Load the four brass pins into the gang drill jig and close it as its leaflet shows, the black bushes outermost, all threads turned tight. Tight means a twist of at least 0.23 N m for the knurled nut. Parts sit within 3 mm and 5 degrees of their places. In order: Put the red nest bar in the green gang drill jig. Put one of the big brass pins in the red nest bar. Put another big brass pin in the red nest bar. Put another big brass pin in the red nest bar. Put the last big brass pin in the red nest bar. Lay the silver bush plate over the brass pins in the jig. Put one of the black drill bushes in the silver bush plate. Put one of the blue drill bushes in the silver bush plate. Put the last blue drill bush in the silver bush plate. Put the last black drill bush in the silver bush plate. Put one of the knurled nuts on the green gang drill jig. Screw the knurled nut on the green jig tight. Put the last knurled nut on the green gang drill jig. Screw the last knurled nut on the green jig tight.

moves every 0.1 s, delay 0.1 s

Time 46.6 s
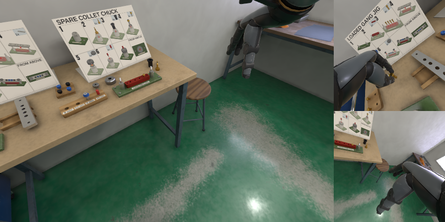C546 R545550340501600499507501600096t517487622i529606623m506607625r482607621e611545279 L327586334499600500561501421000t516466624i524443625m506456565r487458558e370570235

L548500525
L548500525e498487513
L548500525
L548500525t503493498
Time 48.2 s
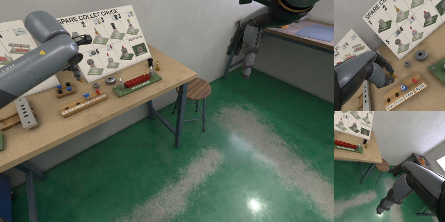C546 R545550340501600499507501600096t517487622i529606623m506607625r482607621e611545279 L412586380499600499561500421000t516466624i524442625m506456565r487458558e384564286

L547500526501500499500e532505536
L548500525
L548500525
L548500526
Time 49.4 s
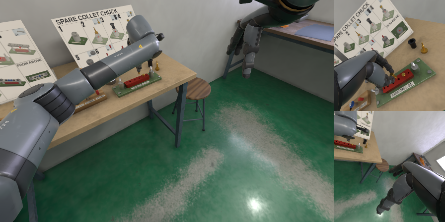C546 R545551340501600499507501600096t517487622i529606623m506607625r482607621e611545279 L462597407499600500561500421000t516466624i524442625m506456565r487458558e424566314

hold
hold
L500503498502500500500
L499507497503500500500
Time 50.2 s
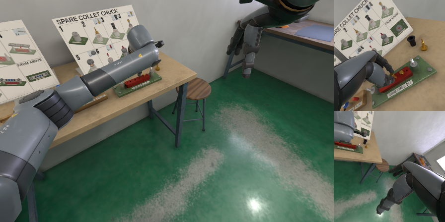C546 R545550340501600499507501600096t517487622i529606623m506607625r482607621e611545279 L462601406500600503561503420000t516466624i524442625m506456565r487458558e422569313

L499502500
hold
hold
L501500500
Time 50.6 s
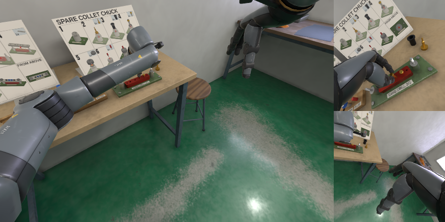C546 R545550340501600499507501600096t517487622i529606623m506607625r482607621e611545279 L462602406500600503561502420000t516466624i524442625m506456565r487458558e422570312

hold
hold
L500506499
L500512499t501495499i499505498
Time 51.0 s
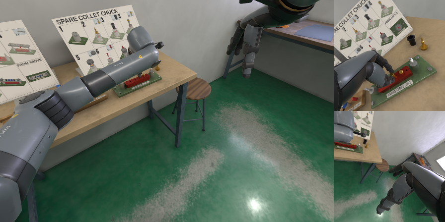C546 R545550340501600499507501600096t517487622i529606623m506607625r482607621e611545279 L462602406500600503561503420000t516466624i524442625m506456565r487458558e422570312

L500510499t501498500i500502500
Lt500501500i500499500
L500501499t500501500i500499500
Lt500502500i500499500
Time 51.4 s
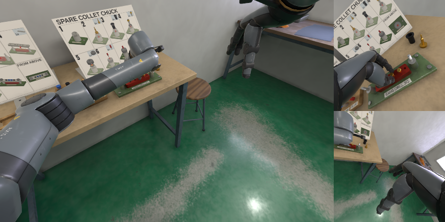C546 R545550340501600499507501600096t517487622i529606623m506607625r482607621e611545279 L462605406500600503561503420001t516466624i525441626m506456565r487458558e422571312

Lt500503500i500498500
Lt500505500i500495500m500500502r500501501
Li500495499m500501505r500501504
Li500497500m500501507r500502506
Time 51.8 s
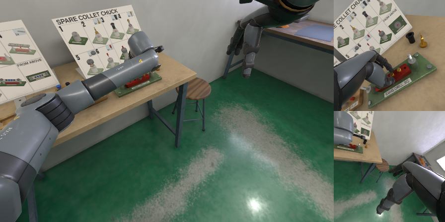C546 R545550340501600499507501600096t517487622i529606623m506607625r482607621e611545279 L462606406500600503561502420007t516470624i525437626m506456566r487458559e422572312

Li500499500m500500506r500501506
Lt501500500m500500505r500501504
hold
Lm500500502r500500501
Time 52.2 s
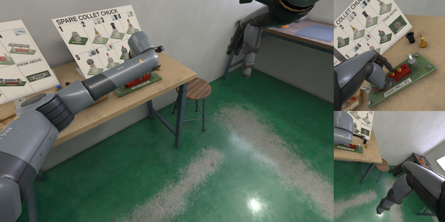C546 R545550340501600499507501600096t517487622i529606623m506607625r482607621e611545279 L462606406500600503561502420009t517472624i525435625m506457574r487460565e422572312

Lr500500501
hold
L499497501t500501500
L497487503500499500500
L493475506
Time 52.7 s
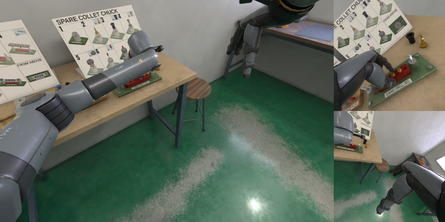C546 R545550340501600499507501600096t517487622i529606623m506607625r482607621e611545279 L461603407500600503561502421010t517472624i525435625m506456575r487460566e422570312

L481468512500498500500
L467468516
L455479505500498500500e479487496
L449491491500498500500e462496486
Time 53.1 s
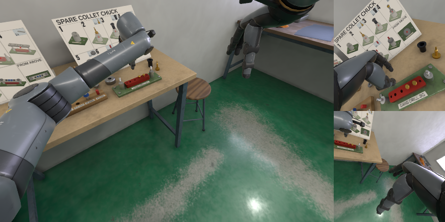C546 R545550340501600499507501600096t517487622i529606623m506607625r482607621e611545279 L451592411500600503563502422010t517473624i525435625m506456575r487460566e422565313

L446497482500498500500
L446499480500498500500
L447499480
L447500480500499500500
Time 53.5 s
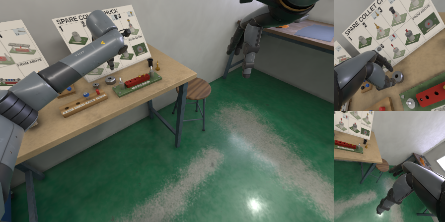C546 R545550340501600499507501600096t517487622i529606623m506607625r482607621e611545279 L425591403500600503565502424010t517473624i525435625m506456575r487460566e401565303

L447500480500498500500
L447500480499498500500e469493472
L447499480499498500500e472491472
L447499479499498500500
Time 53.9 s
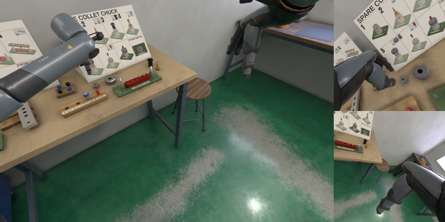C546 R545550340501600499507501600096t517487622i529606623m506607625r482607621e611545279 L402591394500600503567502426010t517473624i525435625m506456575r487460566e387564290

L449500478499498500500
L448499477500498500500
L449499476500498500500
L449499475
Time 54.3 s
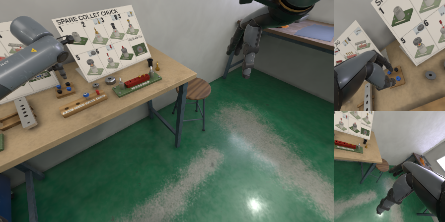C546 R545551340501600499507501600096t517487622i529606623m506607625r482607621e611545279 L379591384500600502569502428010t517473624i525435625m506456575r487460566e378560277

L450499474500498500500e484480466
L451499473
L452499472499498501500
L452499471499498500500
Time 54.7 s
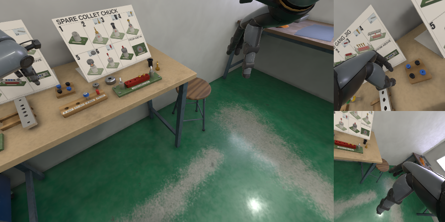C546 R545550340501600499507501600096t517487622i529606623m506607625r482607621e611545279 L360591374500600502571502429010t517473624i525435625m506456575r487460566e373553266

L453500470500498500500
L453499469500498500500
L455499468
L456499467500498500500
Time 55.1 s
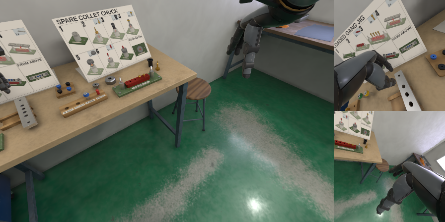C546 R545550340501600499507501600096t517487622i529606623m506607625r482607621e611545279 L339591361500600502573501431010t517473624i525435625m506456575r487460566e372539254

L456499466
L455498464500498501500
L456498463500498501500
L457499462499498500500
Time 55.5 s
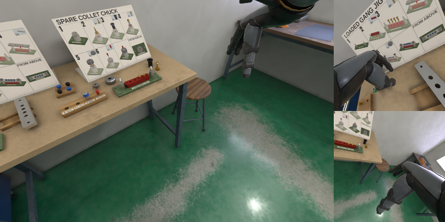C546 R545550340501600499507501600096t517487622i529606623m506607625r482607621e611545279 L320591345499600502574502433010t517473624i525435625m506456575r487460566e378523249

L457500462499498500500
L457500462500497500500
L457500462
L457499462499498500500
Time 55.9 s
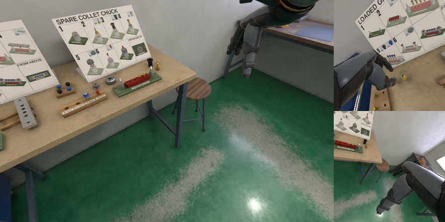C546 R545550340501600499507501600096t517487622i529606623m506607625r482607621e611545279 L299591327500600501576501436010t517473624i525435625m506456575r487460566e378522246

L457500461499498501500
L459502461499498501500
L464509461499498500500
L472517462499498500500
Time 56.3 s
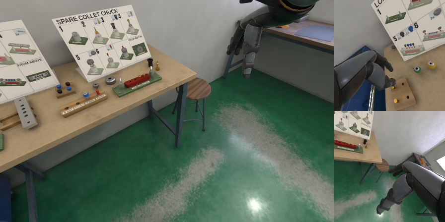C546 R545550340501600499507501600096t517487622i529606623m506607625r482607621e611545279 L282592310500600501578500438010t517473624i525435625m506456575r487460566e375528247

L486522472500498501500
L498522482
L502513491
hold
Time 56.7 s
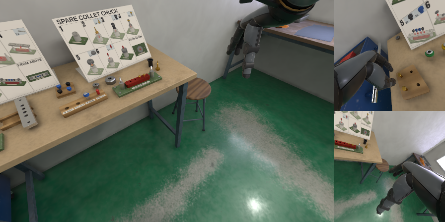C546 R545550340501600499507501600096t517487622i529606623m506607625r482607621e611545279 L278601302500600501579501439010t517473624i525435625m506456575r487460566e375529247

hold
hold
L502509507499500499500
L503518512
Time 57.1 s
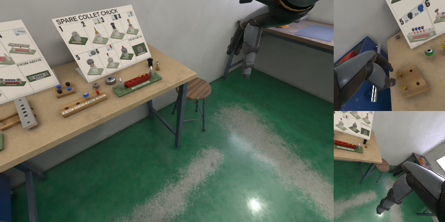C546 R545550340501600499507501600096t517487622i529606623m506607625r482607621e611545279 L279602303500600500579500439010t517473624i525435625m506456575r487460566e374530247

L502521510
L500518505
L500510501
hold
